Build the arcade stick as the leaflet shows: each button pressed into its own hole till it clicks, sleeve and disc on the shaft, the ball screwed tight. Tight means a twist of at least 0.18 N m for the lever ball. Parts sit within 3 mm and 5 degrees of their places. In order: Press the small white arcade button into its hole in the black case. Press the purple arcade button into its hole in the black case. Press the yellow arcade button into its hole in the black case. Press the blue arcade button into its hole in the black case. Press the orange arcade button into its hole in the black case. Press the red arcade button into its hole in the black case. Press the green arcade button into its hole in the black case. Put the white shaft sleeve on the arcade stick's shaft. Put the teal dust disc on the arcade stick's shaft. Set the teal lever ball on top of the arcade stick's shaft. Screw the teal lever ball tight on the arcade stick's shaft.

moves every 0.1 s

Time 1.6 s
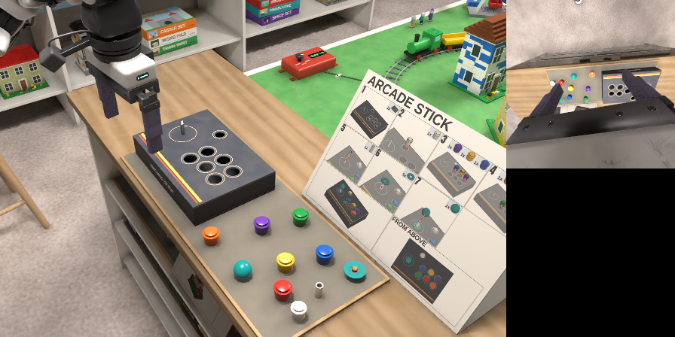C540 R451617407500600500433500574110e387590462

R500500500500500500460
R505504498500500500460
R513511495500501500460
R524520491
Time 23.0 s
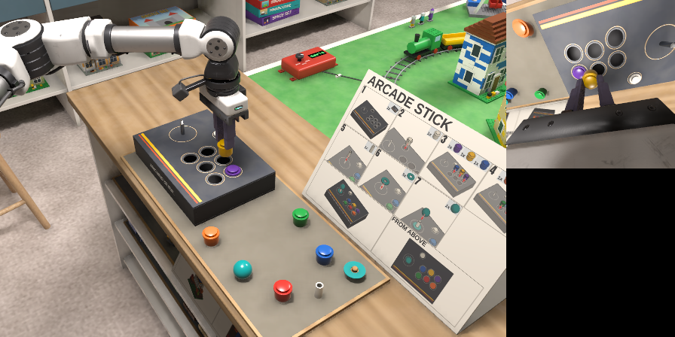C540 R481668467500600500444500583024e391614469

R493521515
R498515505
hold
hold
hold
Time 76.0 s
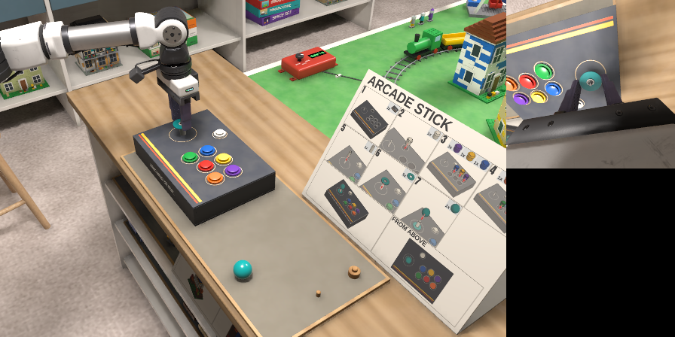C540 R456675493500600500445500583039e368619471

hold
hold
R500505500
R500510500
R500514500
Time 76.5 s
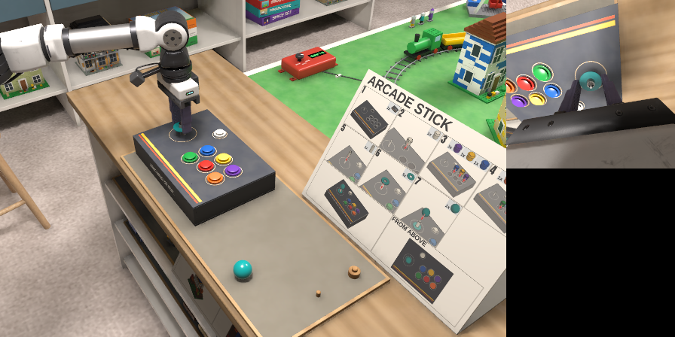C540 R456677493500600500445500583039e368620471

R500513501
R500511501
R500508500
hold
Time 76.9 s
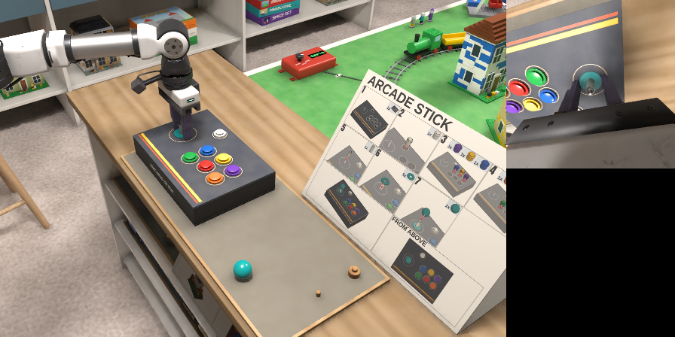C540 R456681493500600500445500583039e368622471

R500501500
hold
hold
R500500500500500500514
R500500500500500500509
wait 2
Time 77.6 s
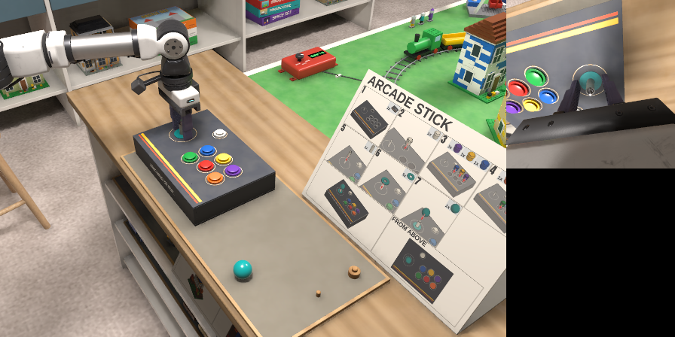C540 R456681493500600500445500583048e368622471

hold
hold
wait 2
R500486500
R500472499
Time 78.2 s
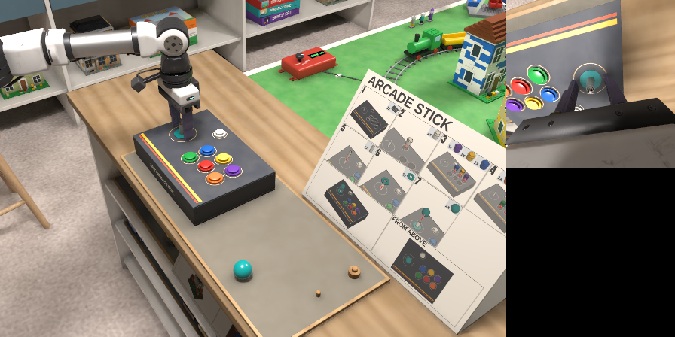C540 R456678493500600500445500583048e368622471

R502461494500499500500
R505462486500496500497
R512471471500492500507
R518484456500489500500
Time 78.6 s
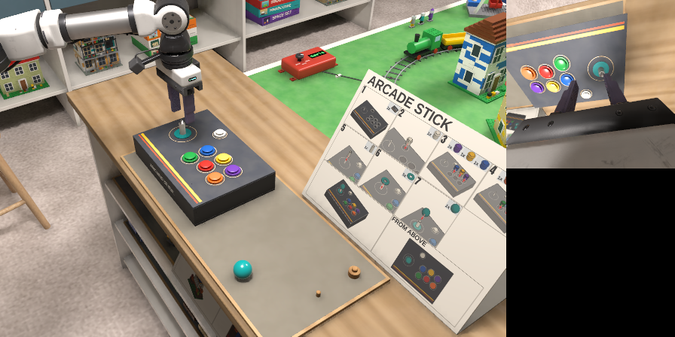C540 R458665488500600500440500580048e369614470

R521495448500488500500
R521500446500487500500
R520504447499487500500
R521506447499487500500
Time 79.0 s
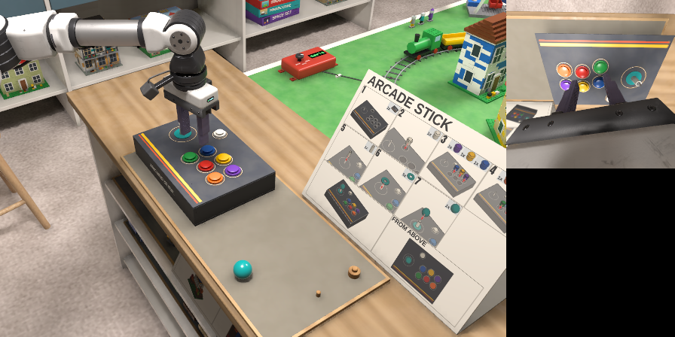C540 R467665463500600500425500566045e375611470

R521508447499487500500
R521509447500487500500
R520511448500487500500
R520511448500487500500e532504496
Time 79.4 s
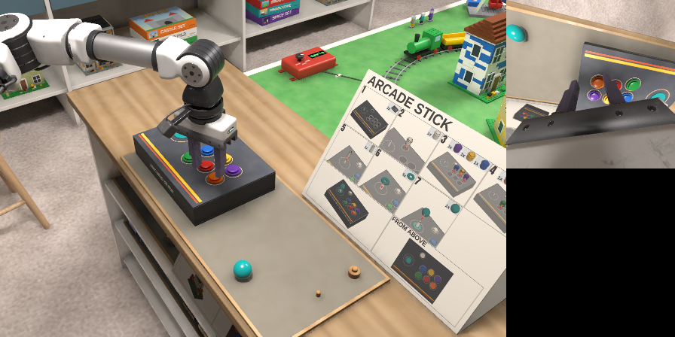C540 R475669442500600500414500551045e387611469

R521512448499487500500
R521514448499487500500
R520516449500487500500
R520518450500487499500
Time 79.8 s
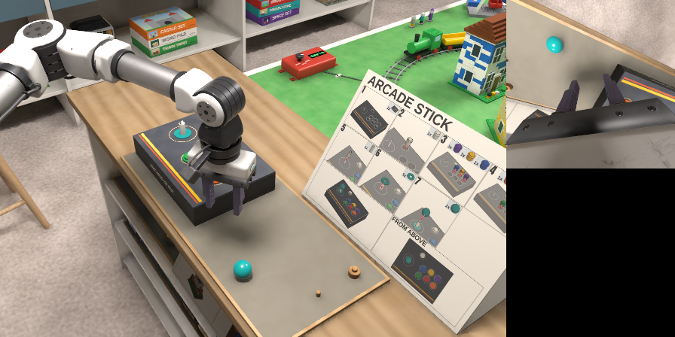C540 R483674420500600500406500534045e402612465

R520520451500487499500
R518521454500489500500
R514519464500492500500
R510516475
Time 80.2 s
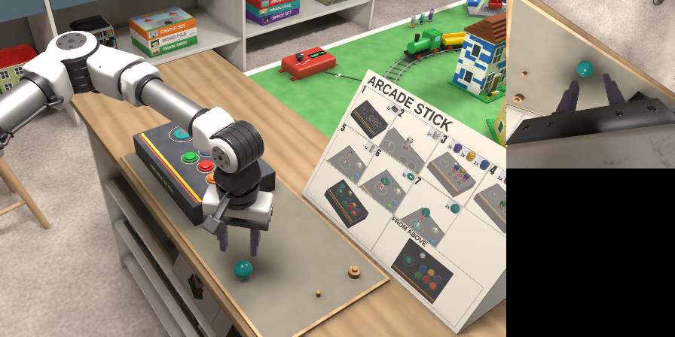C540 R489683403500600501402499521045e417615459

R505509488499498499500
R502503495
R500500500
hold
R500501500
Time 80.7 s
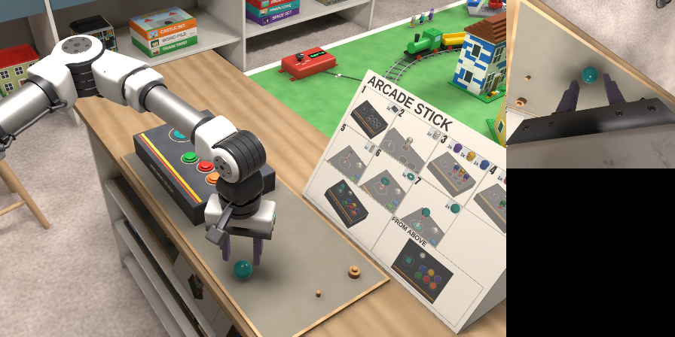C540 R490684401500600500402500520045e419616458

R501505500
R501510499
R501514499
R500516500
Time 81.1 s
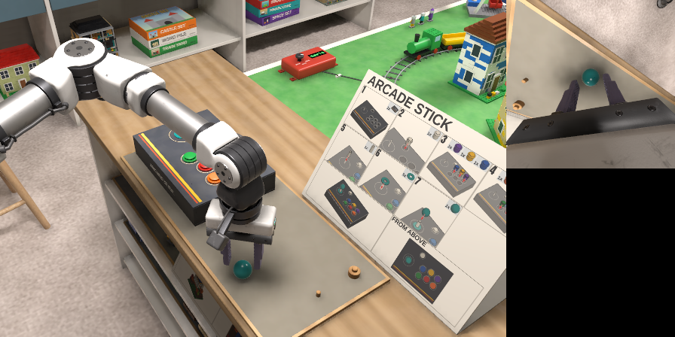C540 R491688401500600500402500520045e420618458

R500515500
R500512500
R500507500
R500504500
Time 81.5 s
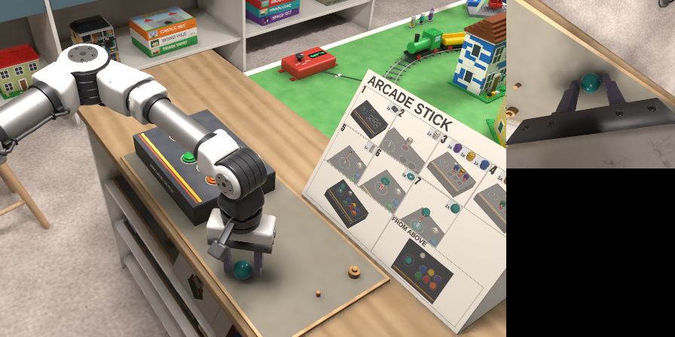C540 R491693401500600500402500520045e420621458

hold
hold
R500500500500500500460
R500500500500500500460
R500500500500500500460
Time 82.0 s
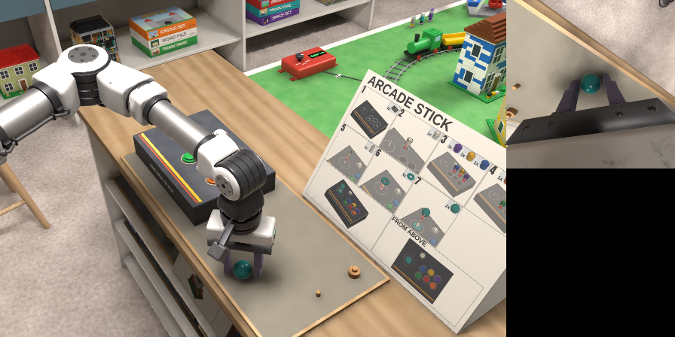C540 R490693401500600500402500520045e420621458

hold
R500499500500500500466
hold
hold
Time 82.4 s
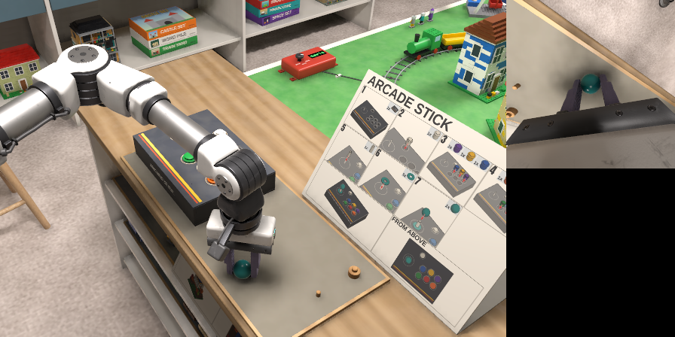C540 R490693401500600500402500520034e420621458

hold
R500496500
R500490501500496500500
R497486508500477500500
R493485517500456500500
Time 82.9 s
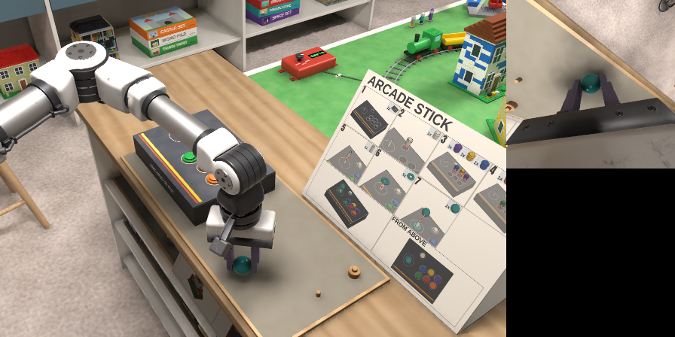C540 R490690402501600500400501508034e419619458

R488483529500445500500
R486482537500442500500e469489514
R483481542500442500500
R482483543500442500500
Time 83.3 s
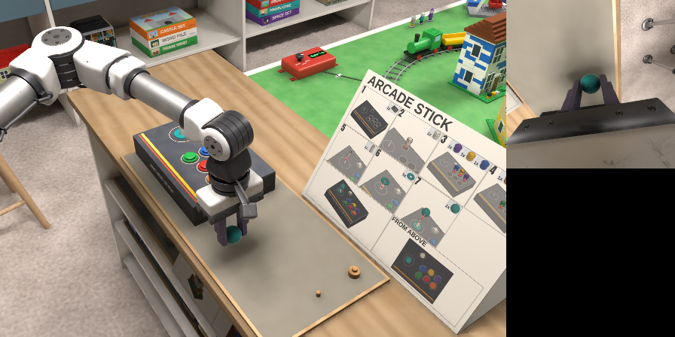C540 R485683416501600500425500434034e408614464

R482483545500442500500
R483484545500442500500
R482484545500442500500
R482486545500442500500
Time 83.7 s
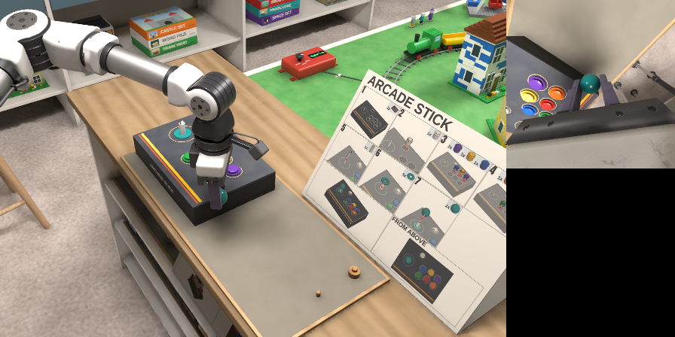C540 R478676434500600500498500400034e393608467

R482486546500442500500
R482487546500442500500
R482488546500442500500
R482489546500442500500e476490499
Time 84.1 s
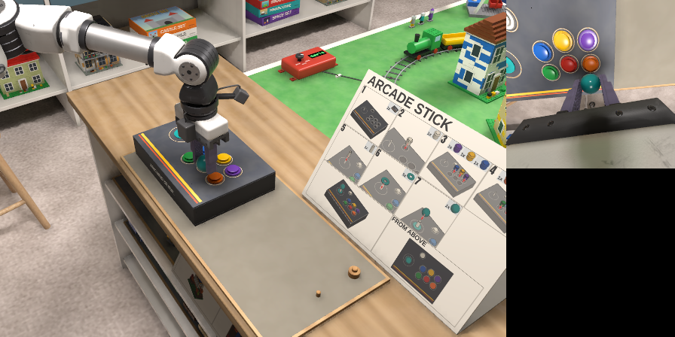C540 R471671453500600500572500431034e381601467

R481490546500442500500
R481491546500442500500
R482492547500442500500
R482495546500442500500
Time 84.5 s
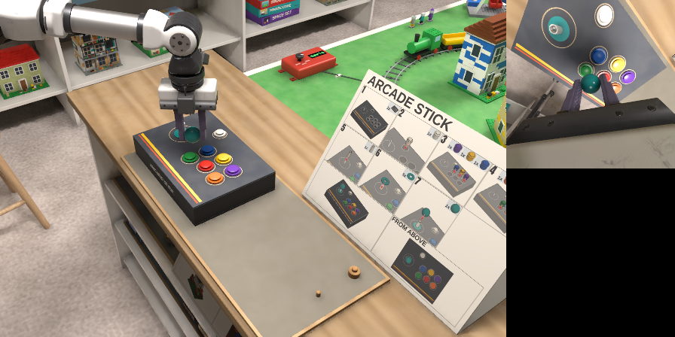C540 R463667472500600500600500506034e373597466

R482498546500442500500e490497499
R483501542500442500500e491509503
R487504534500442500500e494509503
R491506524500446500500
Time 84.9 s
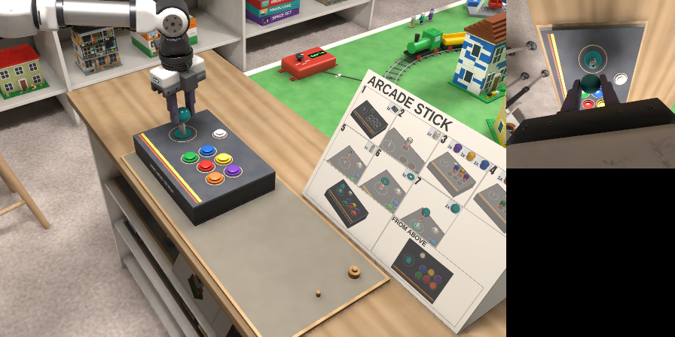C540 R457667490500600499563500577034e369599467

R495504513500465500500
hold
hold
hold
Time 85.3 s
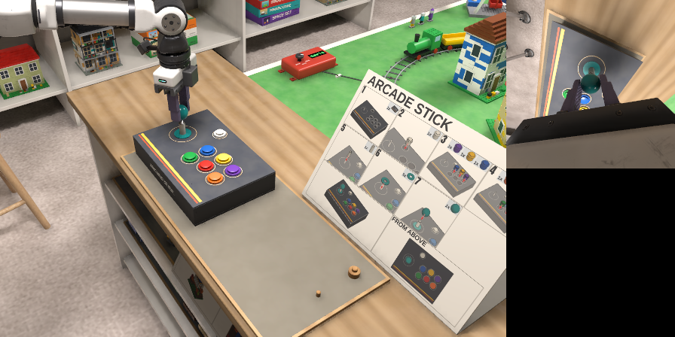C540 R456668493500600499537500593034e369598467

R500503501
R500506503
R500508502
R500507501
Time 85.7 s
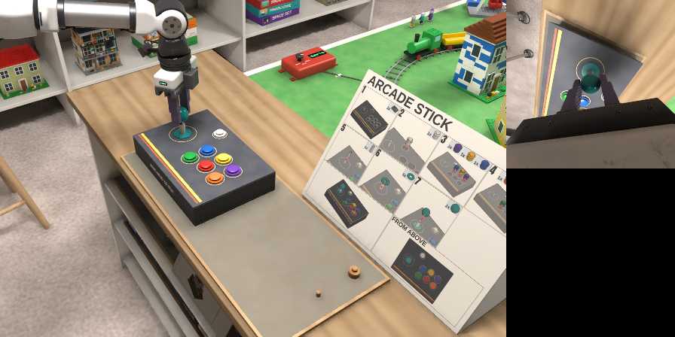C540 R456671494500600500537500593034e369599467

R500505500
R500502500
hold
hold
R500500500501522500500
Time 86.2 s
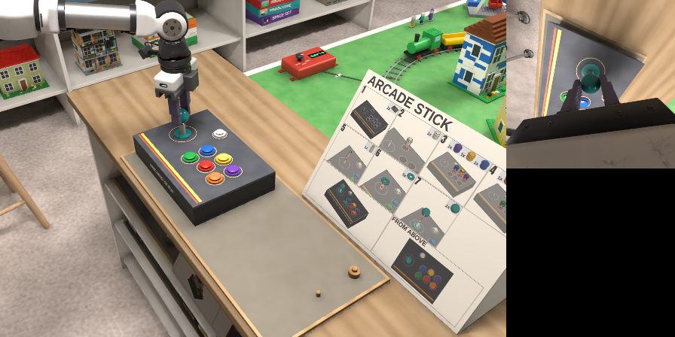C540 R456671493500600499539501592034e370600467

R500501500501545500500
R500501500501557500500
R500501501501557500500
R500501501501558500500
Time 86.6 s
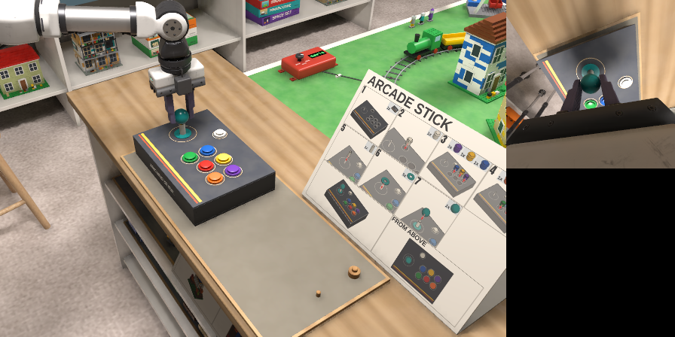C540 R456671493499600500593501538034e369603468

R500501501501558500500
R500501500500558500500
R500501500500557500500
R500501501500558500500
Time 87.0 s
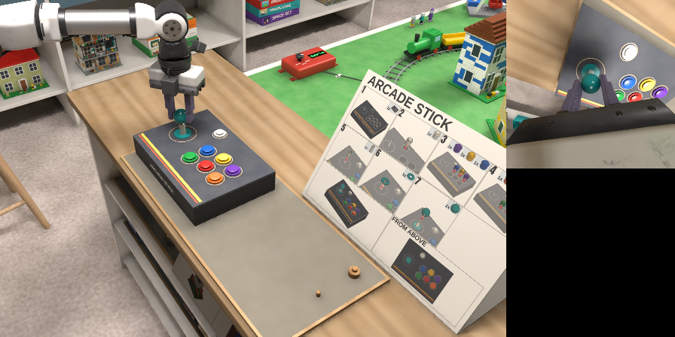C540 R456671493500600500591501458034e369606469

R500501501500558500500
R500501501500558500500
R500501501500557500500
R500501500500557500500
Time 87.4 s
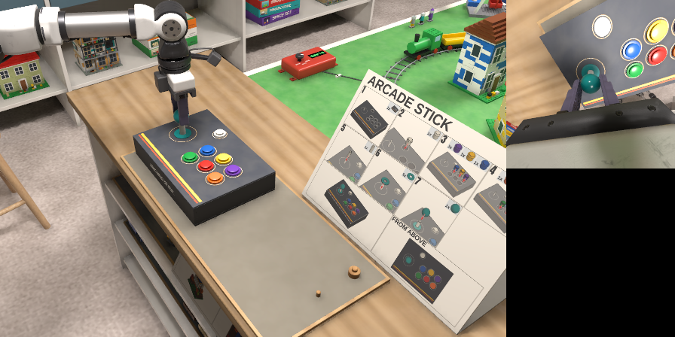C540 R456671493500600500532500405034e368610469

R500501500500558500500
R500501500500558500500
R500501500500558500500
R500501500500558500500
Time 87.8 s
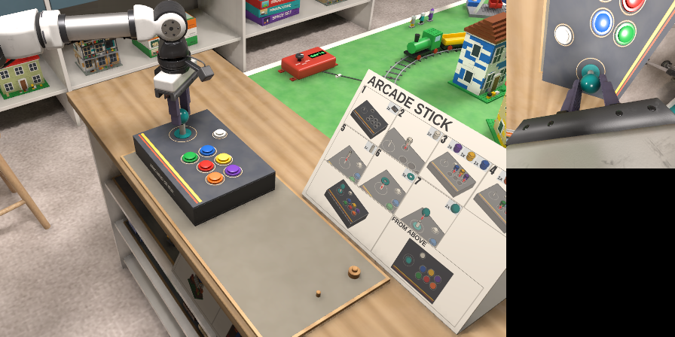C540 R456671493500600500452500412034e368612470

R499501500500558500500
R499501500501558500500
R499501500501558500500
R500501500500558500500
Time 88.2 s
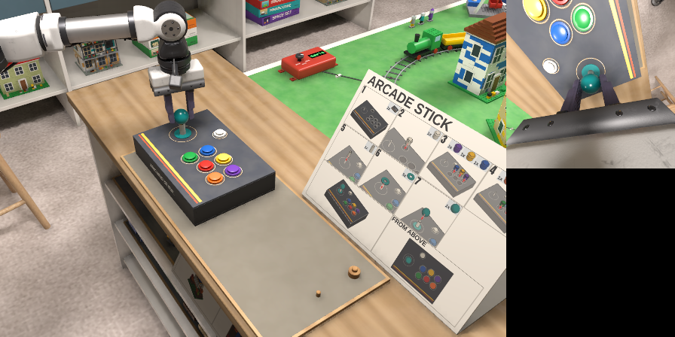C540 R456671493500600500403500475034e368614470

R499501500500557500500
R499501500500557500500
R499501500500558500500
R499501500500558500500
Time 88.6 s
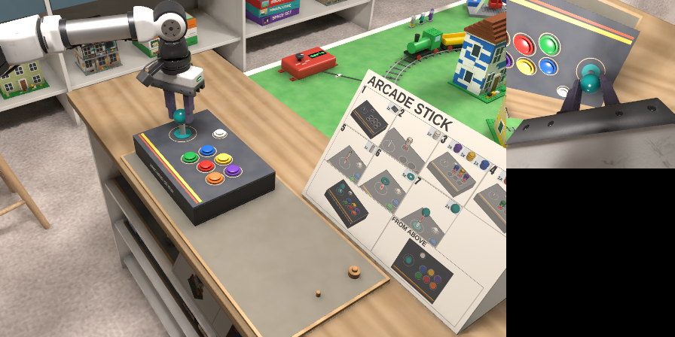C540 R456671493500600500415500553034e368616470

R499501500500554500500
R499501500500535500500
R499501500500514500500
hold
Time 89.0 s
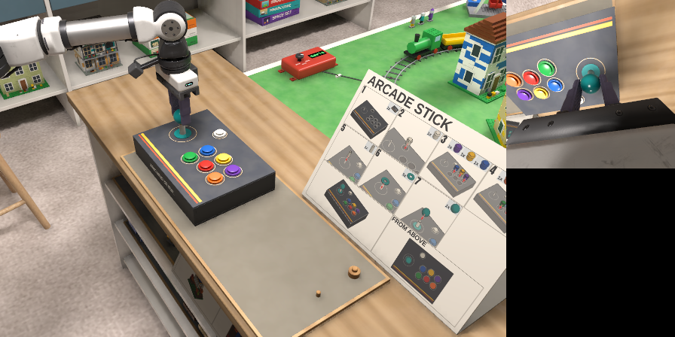C540 R456671493501600500444500583034e368617470

hold
R499501500500500501514
R499501500500500501508
hold
hold
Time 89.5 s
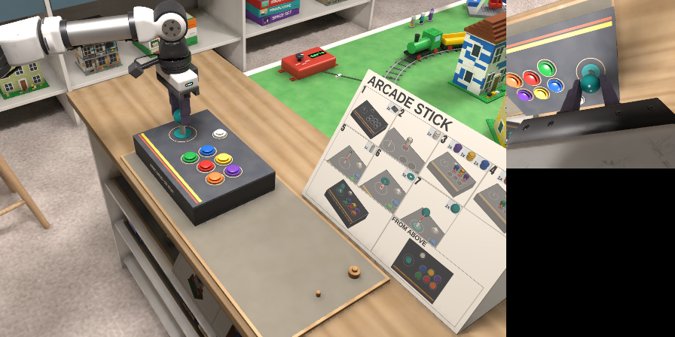C540 R456672493500600500444500583040e368617470

hold
hold
R500500500500496500500
R500500500500476500500
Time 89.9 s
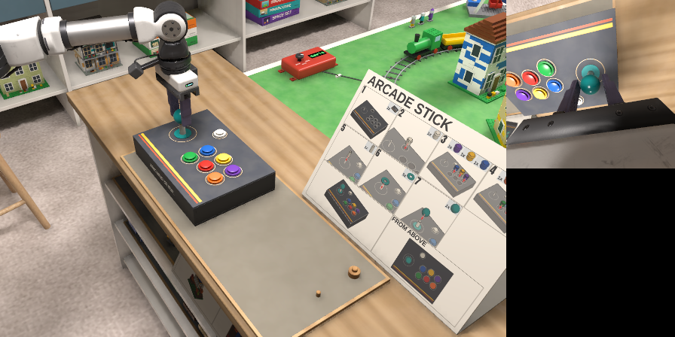C540 R456672493500600500440500580042e368617470

R500500500500455500500
R500500500500444500500
R500500500500441500500e500500500
R500500500500440500500
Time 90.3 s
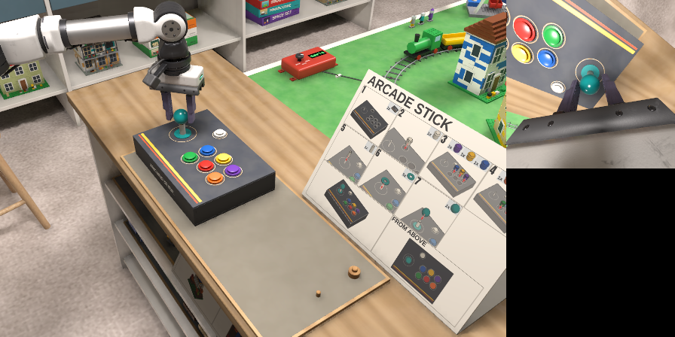C540 R455672493500600500401500514042e368616470

R501500500500441500500
R501499500500441500500
R500500500500441499500
R499500500500441500500
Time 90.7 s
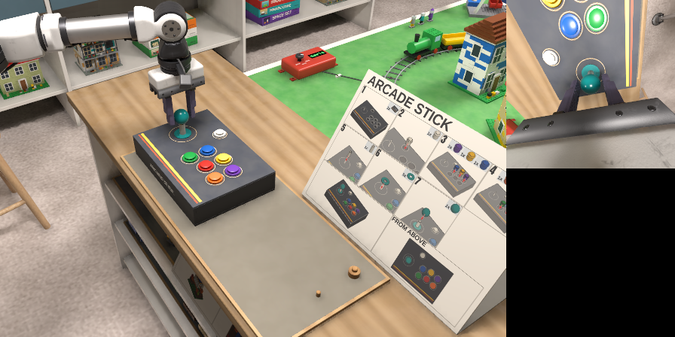C540 R456672493500600500423500436042e368614470

R500500500500441500500
R501500500500441500500
R500500500500441500500
R499500500500440500500
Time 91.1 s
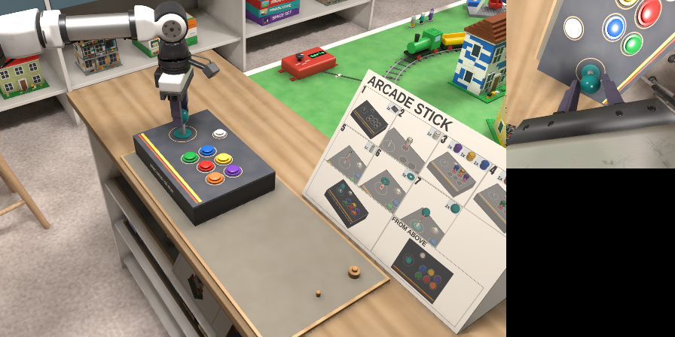C540 R456672493500600500485500401042e368612470

R500500500500440500500
R500500500500441499500
R500500500500441500500e500496499
R500500500500441500500
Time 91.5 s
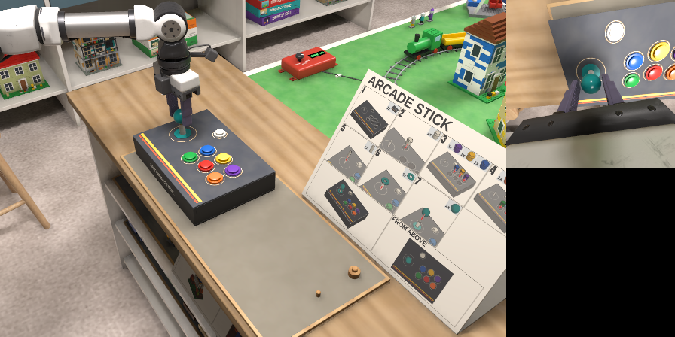C540 R455672493500600500572500430042e368609469

R501500500500441500500
R500499500500441500500
R500500500500441500500
R500500500500441500500
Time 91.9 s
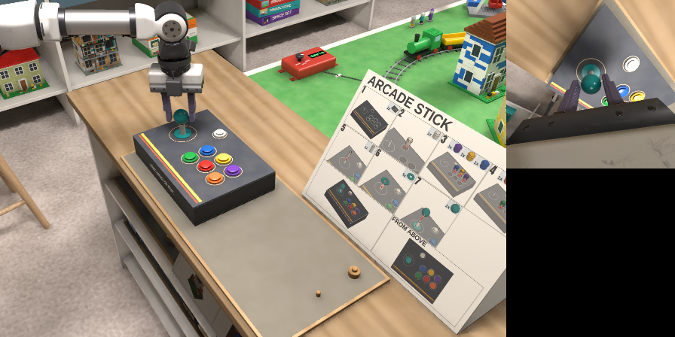C540 R456672494500600500600500506042e368606469

R501500500500441500500
R500500500500441500500
R500500500500441500500
R500500500500441500500e501493498
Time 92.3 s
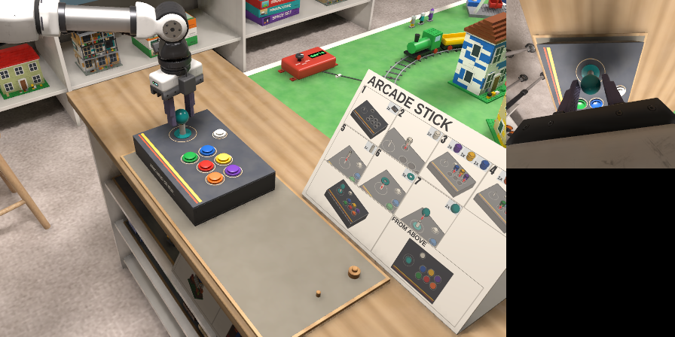C540 R455672494500600500562500578042e369602468

R500499500500444500500
R500500500500464500500
R500500500500485500500
hold
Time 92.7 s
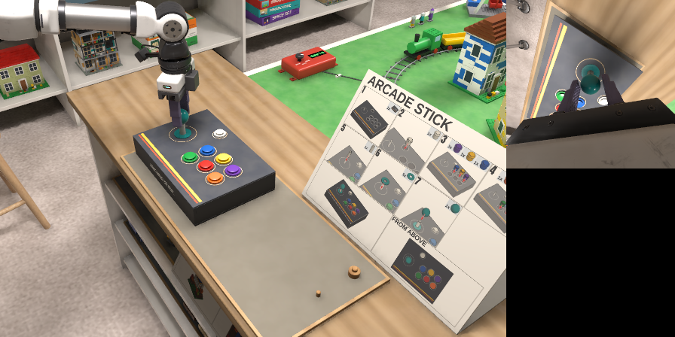C540 R456672494500600500523500597042e370600467

R500500500500500500460
hold
hold
hold
hold
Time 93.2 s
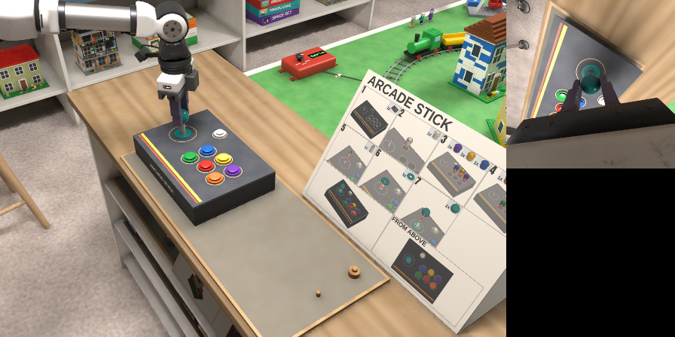C540 R456672494500600500524500597034e370600467

hold
R500500500500504500500
R500500500500523500500
R500500500500545500500
R500500500500557500500
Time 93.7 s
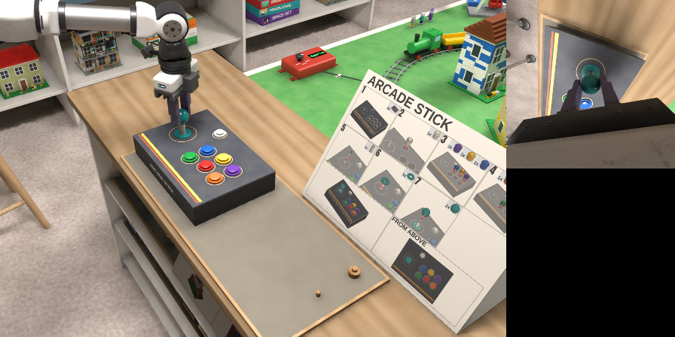C540 R456672494500600500552500585034e369601467

R500500500500559500500
R500500500500559500500
R500500500500559500500
R500500500500559500500
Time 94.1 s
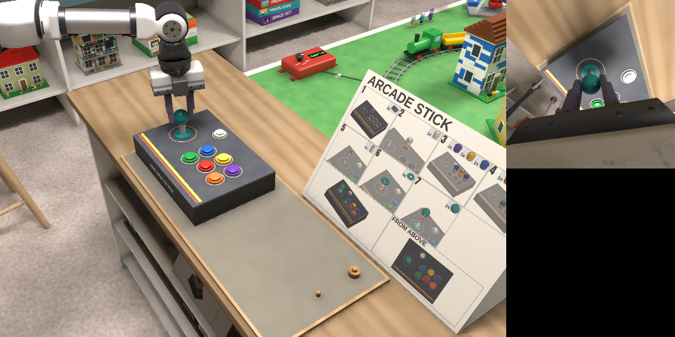C540 R456672494500600500598500519034e369605468

R500500500500559500500
R500500500500559500500
R500500500500560500500
R499500500500560500500
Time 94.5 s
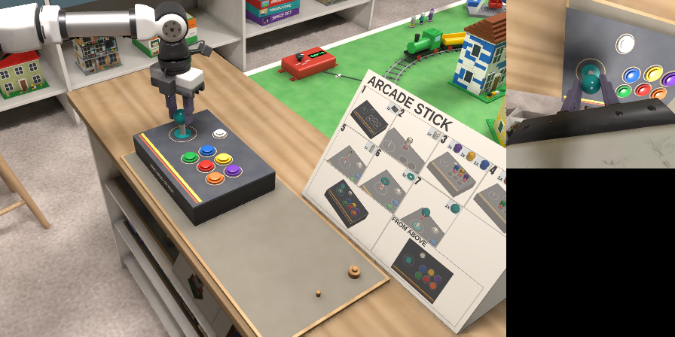C540 R456672494500600500579500439034e368609469

R499500500500559500500
R499500500500559500500
R499500500500559500500
R499500500500559500500
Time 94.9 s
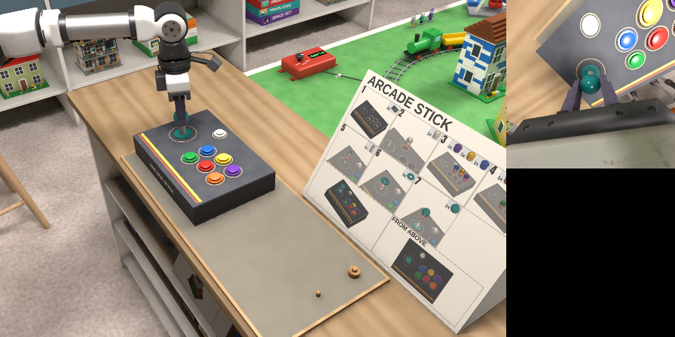C540 R456672493500600500508500400034e368612470

R499500500500559500500
R499500500500559500500
R499500501500559500500
R499501501501560500500
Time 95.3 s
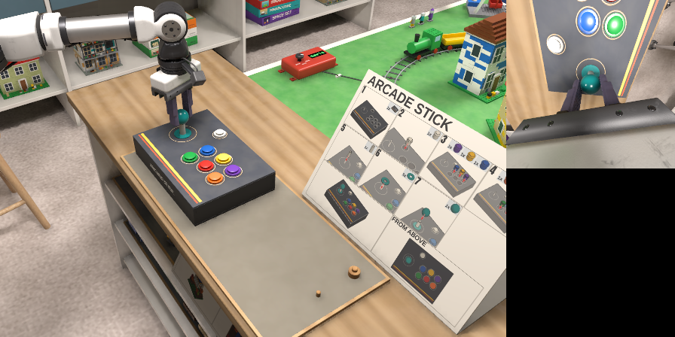C540 R456672493500600500432500427034e368614470

R499501501501560500500
R499501501500559500500
R499501501500559500500
R499501501501559500500
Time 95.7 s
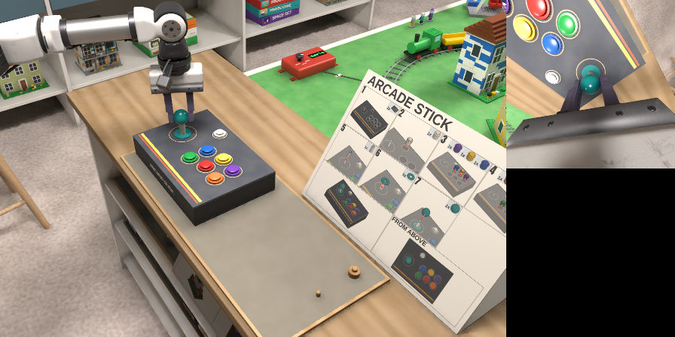C540 R456672493500600499400500503034e368616470

R499501501501559500500
R499501501500559500500
R499501501500555500500
R499501501500536500500
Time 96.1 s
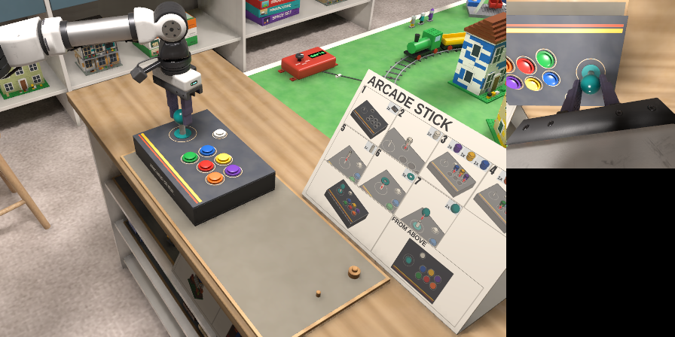C540 R456672493500600500434500575034e368617470

R499501501500515500500
hold
hold
R499501501500499500515
R499501501500499500508
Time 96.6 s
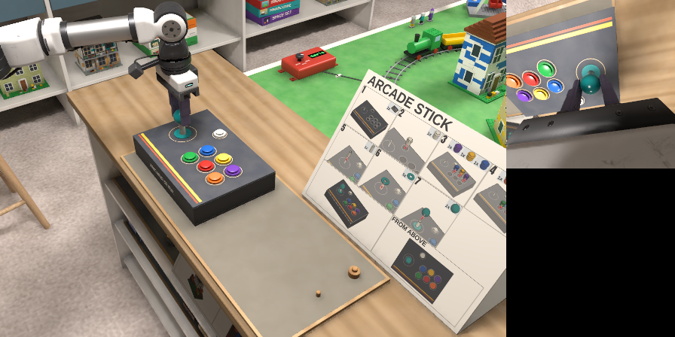C540 R456672493500600500444500583034e368618471

hold
hold
R500500500500496500500
R501500499500477500500
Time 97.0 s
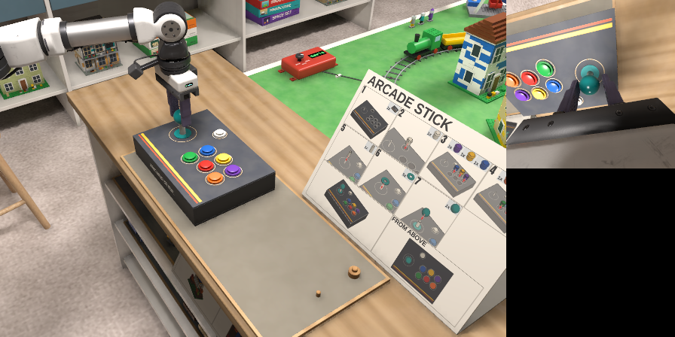C540 R455672494500600500440500580042e368618471

R501500499500455500500
R500500500500443500500
R500500500500441500500
R500499500500441500500e500498500
